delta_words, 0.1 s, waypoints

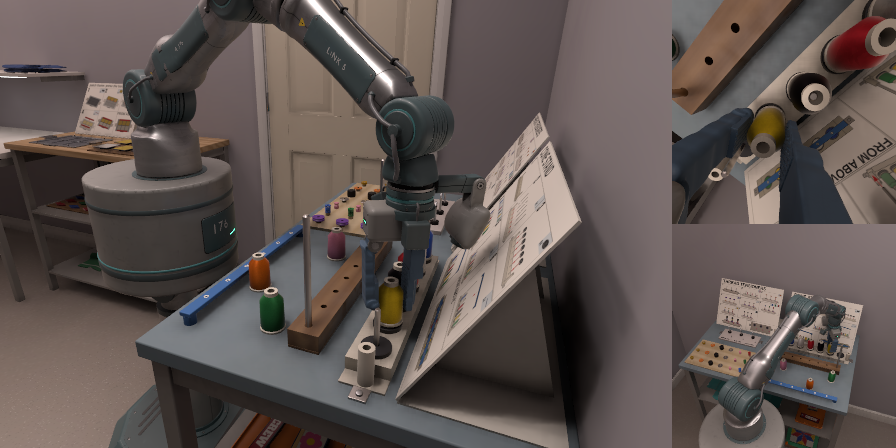R 100 326 528, 0 100 -1, 99 0 13, 37. Base. Camera 395, 0 37 93, 100 -1 0

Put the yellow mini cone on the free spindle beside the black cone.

R down 3 tipaway 1 close 11 B500500500
